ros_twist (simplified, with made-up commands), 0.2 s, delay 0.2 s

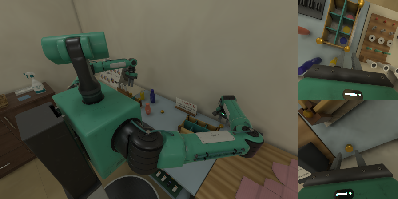R 766 -310 52, 16 -4 -99, 25 97 1, 43. L 560 469 184, -31 -3 -95, -9 100 0, 24. Base. Camera -91 -458 772, 57 60 -56, 70 -71 -6

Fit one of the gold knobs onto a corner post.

right_twist: {linear: {x: 0.001, y: 0.004, z: -0.036}, angular: {x: 0.00, y: 0.00, z: 0.00}}
right_gripper: {position: 0.043}
left_twist: {linear: {x: 0.002, y: 0.000, z: -0.001}, angular: {x: 0.00, y: 0.00, z: 0.00}}
left_gripper: {position: 0.024}
cmd_vel: {linear: {x: 0.000, y: 0.000}, angular: {z: 0.00}}
